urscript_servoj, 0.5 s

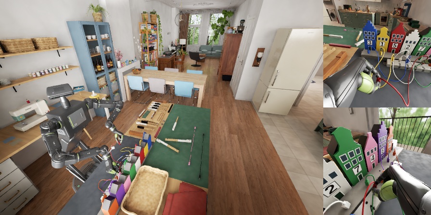R joints 70 33 -96 88 20 -80 156, 623 -202 62, 59 19 -78, 33 -95 1, 2, tips 15 35 124, 16 58 126, 7 46 62, -10 43 56, -22 42 51. L joints 70 42 -100 123 12 -67 139, 467 56 99, 25 -57 -78, -91 -41 1, 1, tips 8 -35 124, 16 -56 126, 7 -45 62, -11 -43 56, -22 -42 51. Torso joints 438. Base. Camera 1183 -753 1077, -27 82 -51, 95 30 -2
servoj([1.2157, 0.5680, -1.6705, 1.5342, 0.3482, -1.3981, 2.7245]) # right
rq_move(251) # right
set_thumb([0.015, 0.035, 0.124]) # right
set_index([0.016, 0.058, 0.126]) # right
set_middle([0.007, 0.046, 0.062]) # right
set_ring([-0.010, 0.043, 0.056]) # right
set_little([-0.022, 0.042, 0.051]) # right
servoj([1.2206, 0.7408, -1.7472, 2.1507, 0.2093, -1.1655, 2.4273]) # left
rq_move(253) # left
set_thumb([0.008, -0.035, 0.124]) # left
set_index([0.016, -0.056, 0.126]) # left
set_middle([0.007, -0.045, 0.062]) # left
set_ring([-0.011, -0.043, 0.056]) # left
set_little([-0.022, -0.042, 0.051]) # left
set_torso([0.438])
set_base([0.000, 0.000, 0.0000])

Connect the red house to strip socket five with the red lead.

servoj([1.1966, 0.5589, -1.6730, 1.5102, 0.3327, -1.3809, 2.7326]) # right
rq_move(255) # right
set_thumb([0.016, 0.047, 0.121]) # right
set_index([0.019, 0.043, 0.121]) # right
set_ring([-0.010, 0.044, 0.056]) # right
set_little([-0.021, 0.042, 0.052]) # right
servoj([1.2210, 0.7405, -1.7471, 2.1492, 0.2105, -1.1643, 2.4268]) # left
rq_move(255) # left
set_thumb([0.012, -0.048, 0.120]) # left
set_index([0.018, -0.043, 0.121]) # left
set_middle([0.007, -0.045, 0.063]) # left
set_ring([-0.010, -0.043, 0.056]) # left
set_little([-0.022, -0.042, 0.052]) # left
